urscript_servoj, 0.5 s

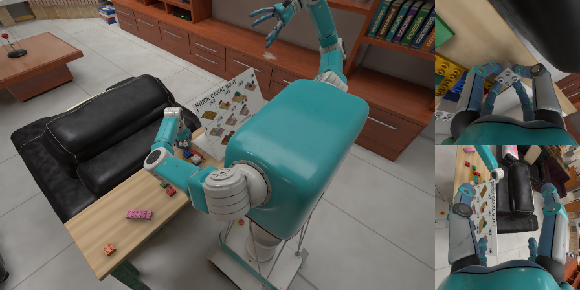R joints 37 80 24 118 -61 85 -89, 356 -307 504, 48 69 -54, 82 -58 -1, 126, tips 0 -73 123, 72 0 123, 0 72 123, -72 0 123. L joints 64 13 -59 60 -115 80 51, 515 19 19, 0 -16 -99, 100 -3 0, 25, tips 0 19 122, 20 0 123, 0 -19 123, -19 0 123. Torso joints 450. Base. Camera -119 489 858, 45 -50 -74, -76 -65 -2
servoj([0.6400, 1.3903, 0.4144, 2.0657, -1.0606, 1.4772, -1.5522]) # right
rq_move(0) # right
set_thumb([0.000, -0.073, 0.123]) # right
set_index([0.072, 0.000, 0.123]) # right
set_middle([0.000, 0.072, 0.123]) # right
set_ring([-0.072, 0.000, 0.123]) # right
servoj([1.1095, 0.2208, -1.0235, 1.0421, -2.0091, 1.3936, 0.8928]) # left
rq_move(204) # left
set_thumb([0.000, 0.019, 0.122]) # left
set_index([0.020, 0.000, 0.123]) # left
set_middle([0.000, -0.019, 0.123]) # left
set_ring([-0.019, 0.000, 0.123]) # left
set_torso([0.450])
set_base([0.000, 0.000, 0.0000])

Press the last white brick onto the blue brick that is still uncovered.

servoj([1.0824, 0.3772, -0.9877, 1.4183, -2.0366, 1.5159, 1.0549]) # left
rq_move(234) # left
set_thumb([0.000, -0.003, 0.108]) # left
set_index([-0.014, 0.000, 0.099]) # left
set_middle([0.000, 0.014, 0.098]) # left
set_ring([0.014, 0.000, 0.099]) # left
set_base([0.000, 0.000, 0.0003])
